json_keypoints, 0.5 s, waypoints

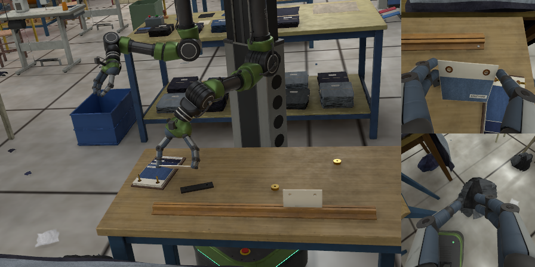R 453 -356 1033, 67 6 -74, 9 -100 0, 24, tips 0 -21 145, 12 20 147, -12 20 147. L 538 287 957, 47 35 -81, 55 -83 -4, 106, tips 0 62 146, 12 -62 147, -12 -61 146. Base. Camera 1219 1368 1670, -53 -73 -44, -77 63 -12
{"right": {"points": [373.4, -363.2, 1121.8, 451.3, -333.9, 1032.7, 455.3, -377.7, 1032.6], "thumb": [0.0, -21.1, 145.4], "index": [11.5, 20.0, 147.0], "middle": [-11.5, 20.0, 147.0]}, "left": {"points": [481.9, 244.8, 1054.1, 573.1, 234.4, 954.4, 503.1, 339.2, 959.2], "thumb": [0.0, 61.6, 145.6], "index": [11.5, -61.6, 146.5], "middle": [-11.5, -61.5, 146.4]}, "base": [0.0, 0.0, 0.000]}

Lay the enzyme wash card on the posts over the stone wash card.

{"right": {"points": [373.2, -363.4, 1121.8, 451.2, -333.9, 1032.7, 455.2, -377.9, 1032.5], "thumb": [0.0, -21.4, 145.5], "index": [11.5, 19.9, 147.0], "middle": [-11.5, 19.9, 147.0]}, "left": {"points": [549.5, 164.1, 1038.2, 603.1, 126.8, 920.0, 539.0, 232.5, 922.4], "thumb": [0.0, 60.4, 145.1], "index": [11.5, -60.9, 146.7], "middle": [-11.5, -60.4, 146.6]}, "base": [0.2, -0.2, 0.000]}
